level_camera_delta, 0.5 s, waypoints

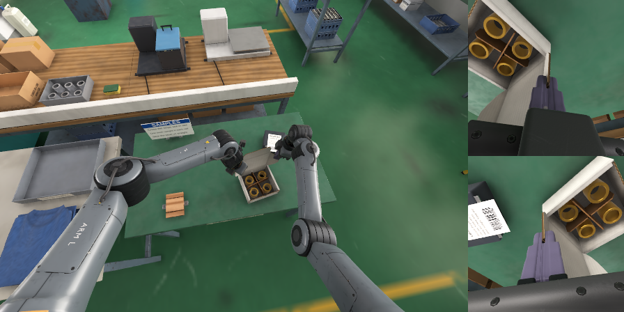R 209 761 386, -20 98 4, -21 0 -98, 2. L 16 762 319, 13 98 18, -81 0 58, 2. Base. Head 0 63. Camera 1745, 0 89 45, 100 0 0

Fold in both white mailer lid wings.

R488501481500573500498 L524500492499419500498 B500500500 E500500
